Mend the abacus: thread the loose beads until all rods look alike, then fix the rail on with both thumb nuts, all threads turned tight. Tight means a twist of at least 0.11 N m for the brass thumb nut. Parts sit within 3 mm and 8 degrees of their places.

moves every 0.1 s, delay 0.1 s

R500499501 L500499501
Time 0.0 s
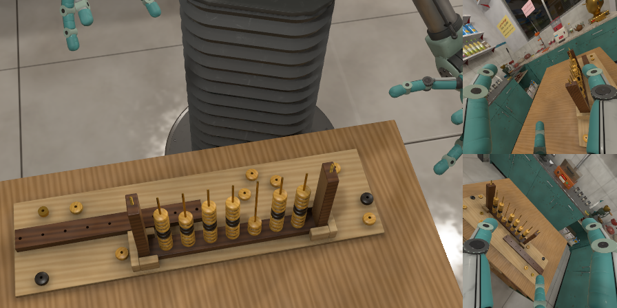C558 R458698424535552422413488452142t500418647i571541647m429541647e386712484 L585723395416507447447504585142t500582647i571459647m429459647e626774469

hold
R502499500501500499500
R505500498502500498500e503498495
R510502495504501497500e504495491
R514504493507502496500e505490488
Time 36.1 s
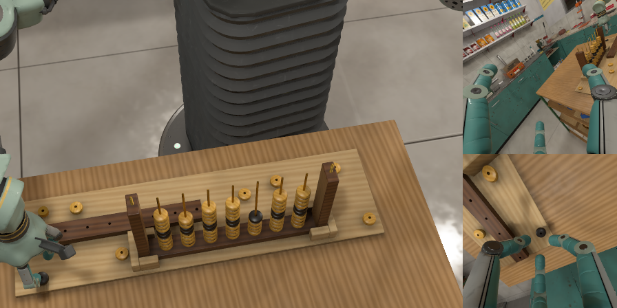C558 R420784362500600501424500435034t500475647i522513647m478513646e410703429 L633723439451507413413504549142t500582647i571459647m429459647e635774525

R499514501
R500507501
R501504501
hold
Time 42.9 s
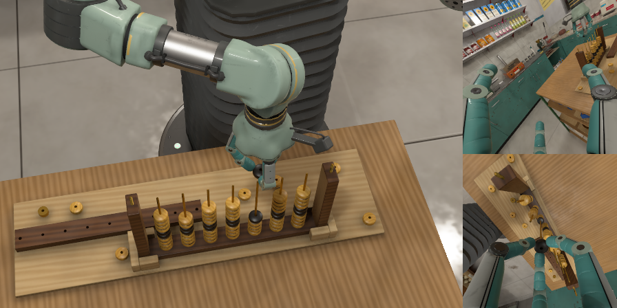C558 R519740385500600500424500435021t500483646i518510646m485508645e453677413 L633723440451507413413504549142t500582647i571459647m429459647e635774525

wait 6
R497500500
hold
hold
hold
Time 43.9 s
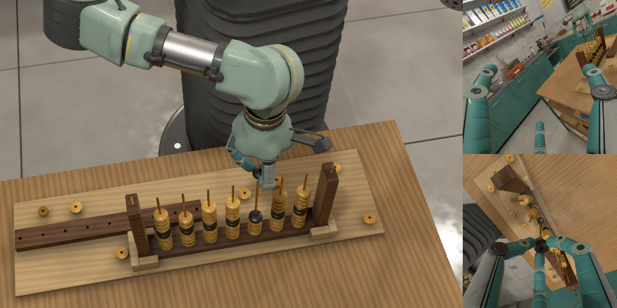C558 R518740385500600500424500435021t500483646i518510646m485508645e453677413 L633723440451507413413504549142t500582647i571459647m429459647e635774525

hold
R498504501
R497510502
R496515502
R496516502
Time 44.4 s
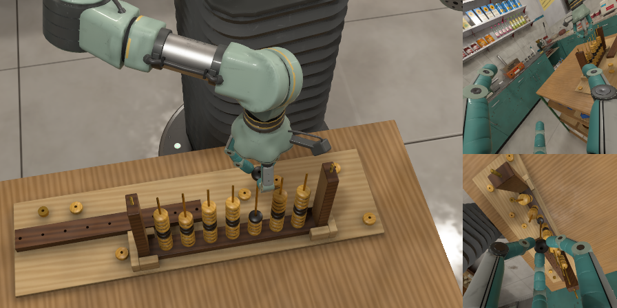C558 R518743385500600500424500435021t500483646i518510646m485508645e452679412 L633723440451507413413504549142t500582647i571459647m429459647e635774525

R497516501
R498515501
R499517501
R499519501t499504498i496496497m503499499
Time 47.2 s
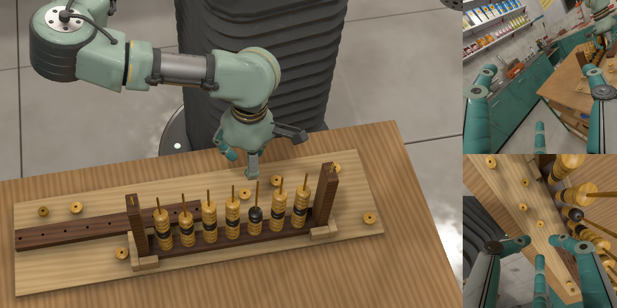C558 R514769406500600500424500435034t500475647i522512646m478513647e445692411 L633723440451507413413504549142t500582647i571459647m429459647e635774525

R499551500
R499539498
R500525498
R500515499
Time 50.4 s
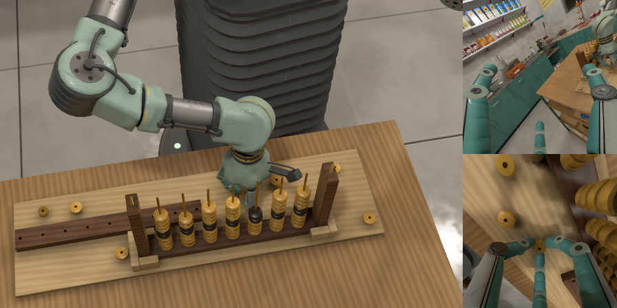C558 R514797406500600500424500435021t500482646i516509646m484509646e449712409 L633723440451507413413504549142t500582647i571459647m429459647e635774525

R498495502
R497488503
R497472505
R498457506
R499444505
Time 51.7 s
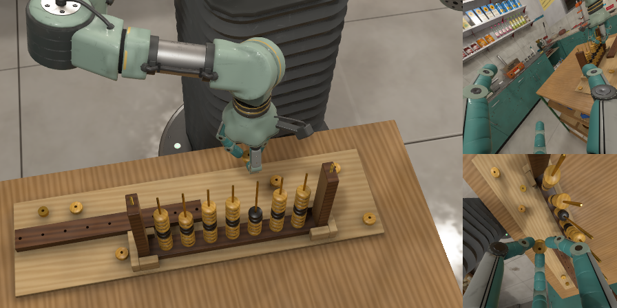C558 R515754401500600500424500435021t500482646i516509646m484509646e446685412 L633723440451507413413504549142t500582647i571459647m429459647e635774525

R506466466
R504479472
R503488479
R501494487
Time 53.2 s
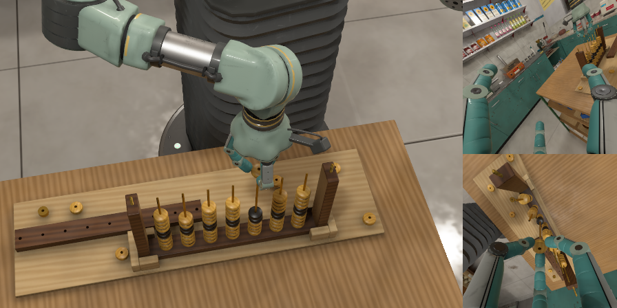C558 R518740385500600500424500435021t500482646i516509646m484510646e453677413 L633723440451507413413504549142t500582647i571459647m429459647e635774525

R498505500
R498510500
R498515500m505496497
R498516500
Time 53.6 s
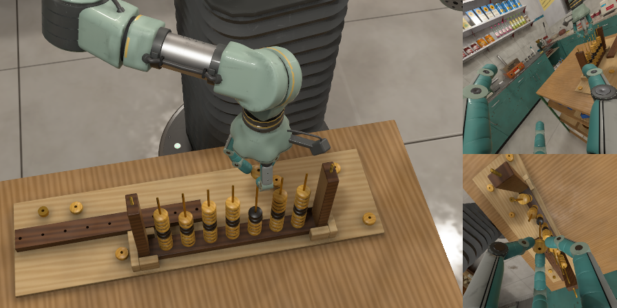C558 R518742385500600500424500435021t500482646i516509646m484510646e452678412 L633723440451507413413504549142t500582647i571459647m429459647e635774525

R499515501
R499514501
R499516501
R499518501
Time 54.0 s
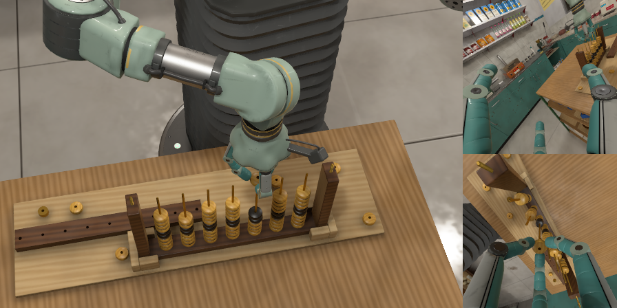C558 R518747385500600500424500435021t500482646i516509646m484509646e452681412 L633723440451507413413504549142t500582647i571459647m429459647e635774525

R499516501
R499512501
R499507501
R499504501
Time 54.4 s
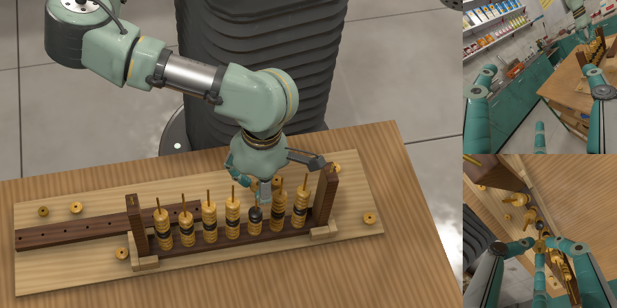C558 R518753385500600500424500435021t500482646i516509646m484509646e452684411 L633723440451507413413504549142t500582647i571459647m429459647e635774525

hold
hold
hold
Rt500504498i496497498m504497498
Rt500501500i499499500m501499500
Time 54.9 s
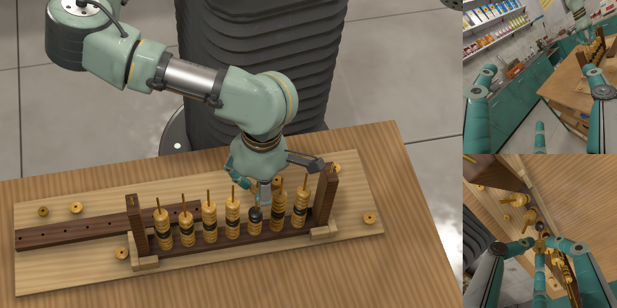C558 R518754385500600500424500435021t500482646i516509646m484509646e452685410 L633723440451507413413504549142t500582647i571459647m429459647e635774525

Rt500499500i501500500m499500500
Rt500498500i502501500m498501500
Rt500497500i502501500m498501500
Ri502501500m498501500
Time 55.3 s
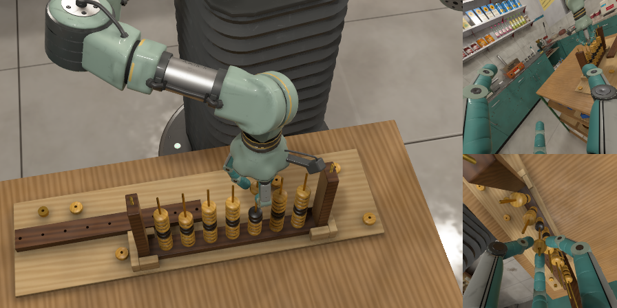C558 R518754385500600500424500435024t500480646i518510646m482510646e452685410 L633723440451507413413504549142t500582647i571459647m429459647e635774525

hold
Rt500499500i501501500m499501500
Rt500499500i501501500m499501500
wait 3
R498493501t500498500i502502500m498501500
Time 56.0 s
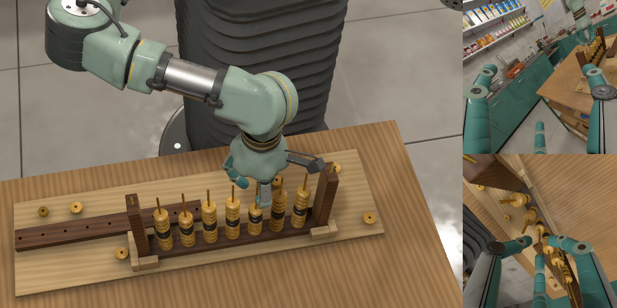C558 R518754385500600500424500435030t500477647i520511646m480511646e452685410 L633723440451507413413504549142t500582647i571459647m429459647e635774525

R498485501
R499474502t500498500
R501469506
R507473520
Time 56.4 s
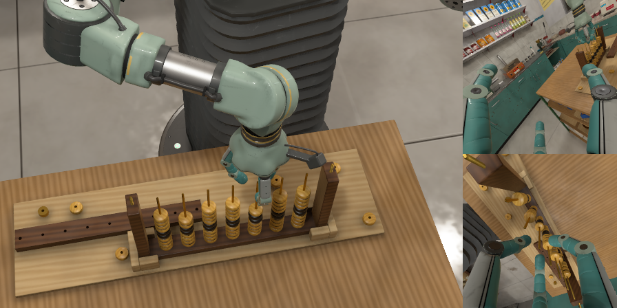C558 R517749385500600500424500435034t500475647i521513646m478512646e452683411 L633723440451507413413504549142t500582647i571459647m429459647e635774525

R513484535
R518504547
R519522551
R518540547
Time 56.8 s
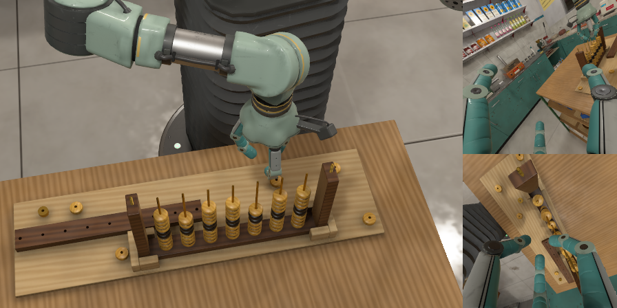C558 R522745396500600500424500435034t500475647i522513646m478512646e453679412 L633723440451507413413504549142t500582647i571459647m429459647e635774525

R515550541
R512559533
R509563526
R506565519
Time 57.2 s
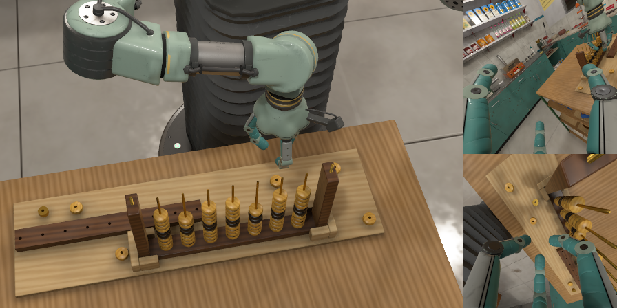C558 R528762409500600500424499435034t500475647i522513646m478512646e458688409 L633723440451507413413503549142t500582647i571459647m429459647e635774525

R503563513
R501554508
R500542505
R500527503
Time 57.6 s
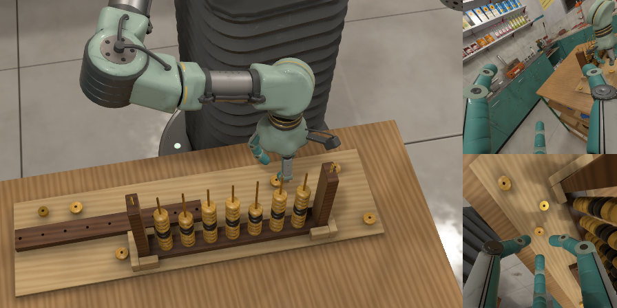C558 R529783413500600500424500435034t500475647i522513646m478512646e462702406 L633723440451507413413504549142t500582647i571459647m429459647e635774525

R499517502
R499509501
R499505501
R499502500
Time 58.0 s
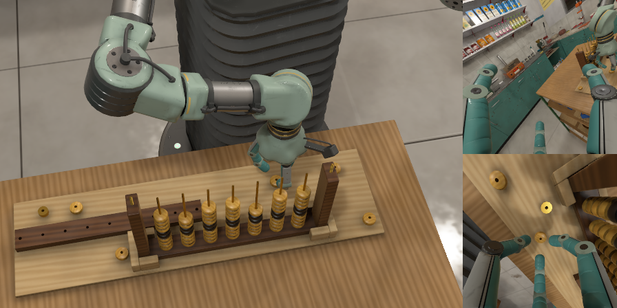C558 R530789413500600500424500435034t500475647i522513646m478512646e463707406 L633723440451507413413504549142t500582647i571459647m429459647e635774525

hold
hold
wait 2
R499504501
R499510501
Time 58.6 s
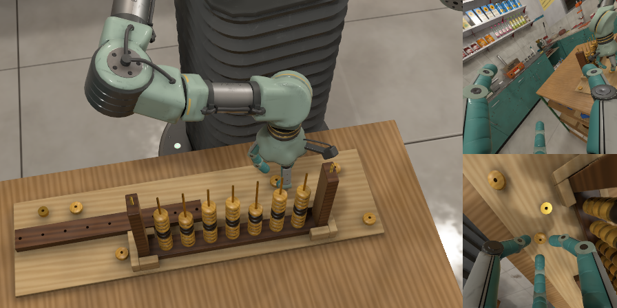C558 R530790413500600500424500435034t500475647i522513646m478512646e463708406 L633723440451507413413504549142t500582647i571459647m429459647e635774525

R499517500
R498519500
R498516500
R499510501
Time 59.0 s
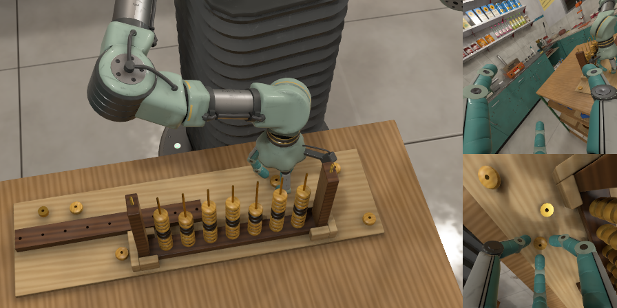C558 R530795413500600500424500435034t500475647i522513646m478512646e464711406 L633723440451507413413504549142t500582647i571459647m429459647e635774525

R499506501
R499503501
hold
Rt500504500i497498500m503498500
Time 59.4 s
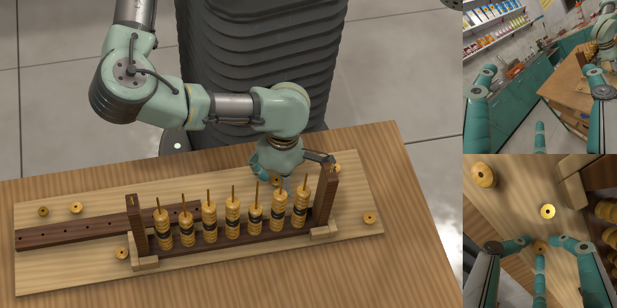C558 R530797413500600500424500435034t500475646i522513646m478513646e464713406 L633723440451507413413504549142t500582647i571459647m429459647e635774525

hold
R499501500500501500500t500505500i497498500m504498500
R498501500t500505500i497498500m504498500
Ri497498500
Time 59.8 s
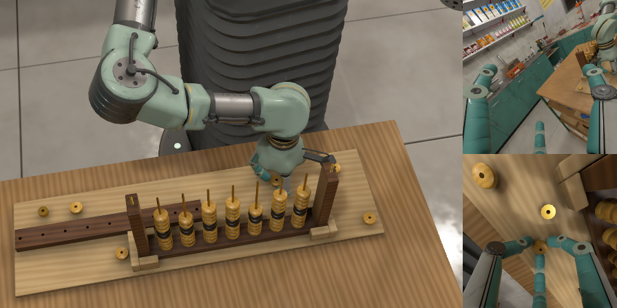C558 R530797413500600500424500435027t500479646i519511646m481511646e464713406 L633723440451507413413504549142t500582647i571459647m429459647e635774525

Rt500501500i500499500m500499500
Rt500504498i496497498m504497498
Rt500505498i494496497m506496497
hold
hold
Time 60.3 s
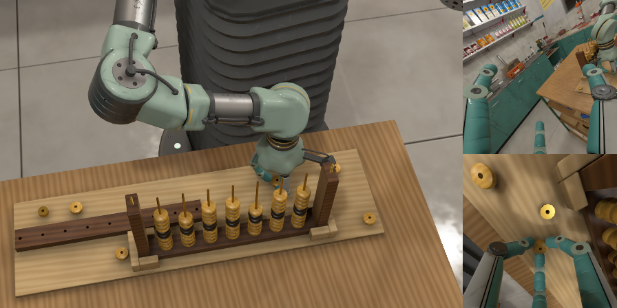C558 R530798413500600500424500435021t500482646i516509646m484509646e464713406 L633723440451507413413504549142t500582647i571459647m429459647e635774525

R498494500m505498498
R498486500
R497470499
R497455498
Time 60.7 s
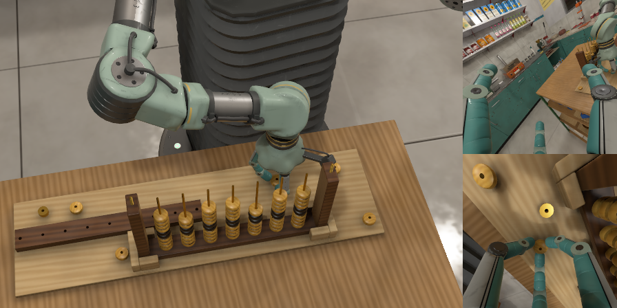C558 R530795413500600500424500435021t500482646i516509646m484509646e464712406 L633723440451507413413504549142t500582647i571459647m429459647e635774525

R494443495
R492437491
R489434487
R487435483
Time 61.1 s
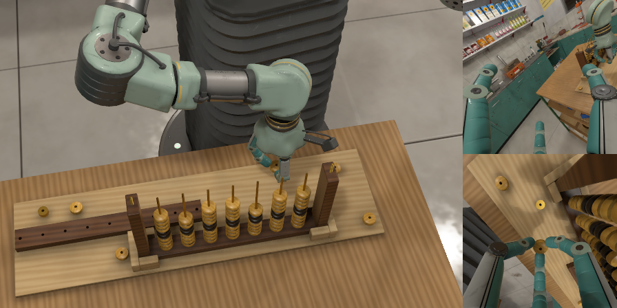C558 R528777411500600500424500435021t500482646i516509646m484509646e461701407 L633723440451507413413504549142t500582647i571459647m429459647e635774525

R485436478
R484438474
R483441469
R483446464
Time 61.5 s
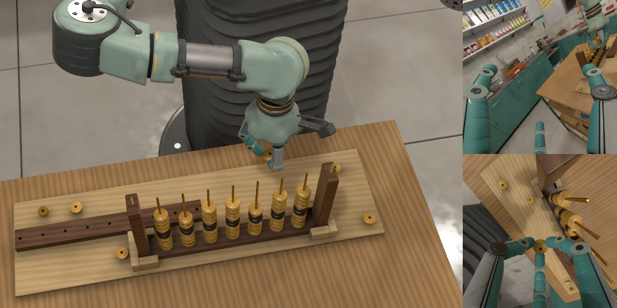C558 R523756403500600500424500435021t500482646i516509646m484509646e454687410 L633723440451507413413504549142t500582647i571459647m429459647e635774525

R484455462
R487465463
R492478470
R495488478
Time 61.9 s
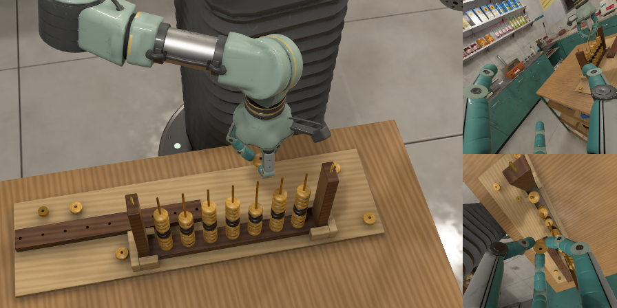C558 R519742390500600500424500435021t500482646i516509646m484509646e451678413 L633723440451507413413504549142t500582647i571459647m429459647e635774525

R498494486
R499497492
R499498496
hold
